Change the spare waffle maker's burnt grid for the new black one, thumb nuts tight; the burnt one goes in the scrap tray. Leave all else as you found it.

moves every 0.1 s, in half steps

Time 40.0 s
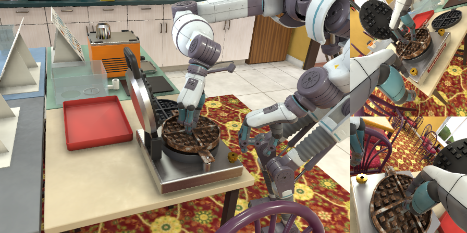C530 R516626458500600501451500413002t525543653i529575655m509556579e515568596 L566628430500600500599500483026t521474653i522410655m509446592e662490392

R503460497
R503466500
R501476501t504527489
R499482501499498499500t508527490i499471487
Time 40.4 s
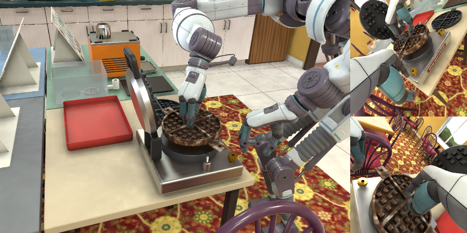C530 R517621458500600500452500412001t520544652i530574655m509556578e514565596 L566628430500600500599500483026t521474653i522410655m509446592e662490392

Re499492501
hold
Rt509528489i502471488
R499494504
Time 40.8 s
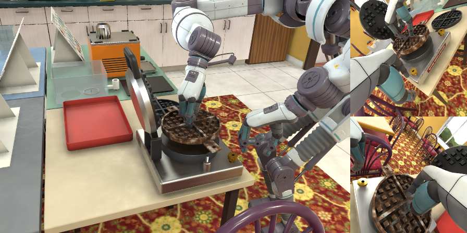C530 R516621458500600500453500412002t521543652i527574655m509556578e514564596 L566628430500600500599500483026t521474653i522410655m509446592e662490392

R489494527
R474494558e498494558
R461496587e500492586
R458496602e505490602
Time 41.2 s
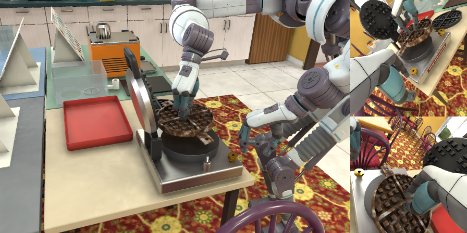C530 R510621471500600500453500412002t521543653i527574655m509556578e514563607 L566628430500600500599500483026t521474653i522410655m509446592e662490392

R455496608e509490609
R454494607t509529489i502471487e515492606
R455496605e519494604
R454496607e523488599
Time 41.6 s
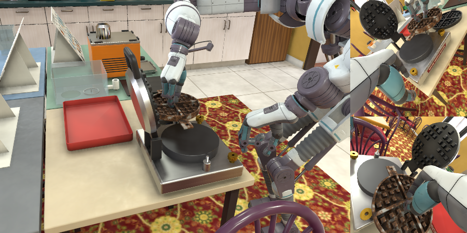C530 R501621493500600499453499412003t523542653i524574655m509556578e517562629 L566628430500600500599500483026t521474653i522410655m509446592e662491392

R452496605i505473489e526486597
R448496604e528486591
R438498595e528490577
R423498581e522490556
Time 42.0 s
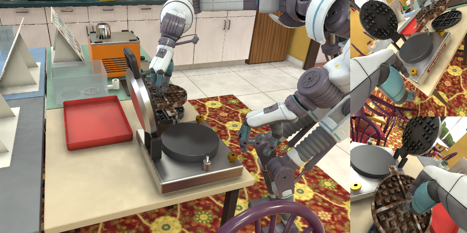C530 R489621514500600500453499412002t523543653i524574655m509556578e522560648 L566628430500600500599500483026t521474653i522410655m509446592e662490393

R406500558e511494526
R394504536e500498500
R389506509e486500468
R388506490e479504449
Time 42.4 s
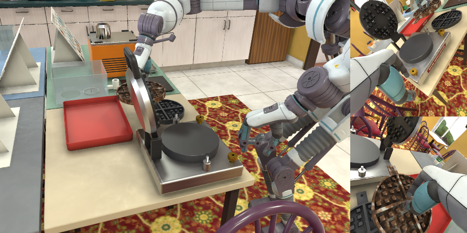C530 R467623520501600500453500412002t523543653i524574655m509556578e523560649 L566628430500600500599500483026t521474653i522410655m509446592e662490392

R387506475500500500500e474506433
R388506468e474508422
R389506467e475510415
R389506467t506529489i505472488e479508410
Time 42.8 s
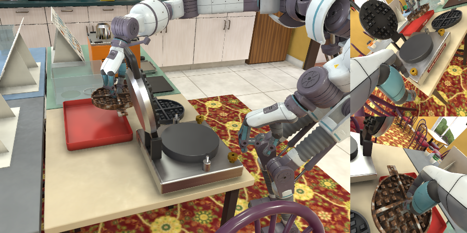C530 R444625514502600500453501412002t523543653i524575655m509556578e518562633 L566628430500600500599500483026t521474653i522410655m509446592e662490393

R395512469e482514405
R405520470e487518404
R434540478e494526424
R463554488e499532448
